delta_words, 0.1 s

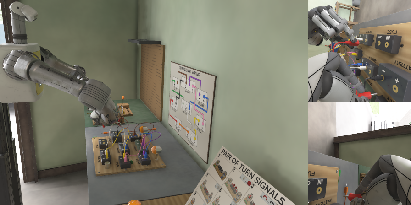R -291 534 1393, 34 74 58, -86 0 51, 0, tips 17 40 134, 17 62 135, 7 49 68, -11 46 60. L -219 548 1491, 67 74 -4, 5 1 100, 0, tips 17 -39 134, 18 -62 136, 7 -48 68, -11 -47 60. Base. Camera 680, 1 27 96, 100 -3 0

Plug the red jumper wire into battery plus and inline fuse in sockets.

R left 3 down 34 tipaway 0t501520493i503481492m500500500r500500500 L left 5 down 18 close 1t502493498i501509497m500500500r500500500 B500500500
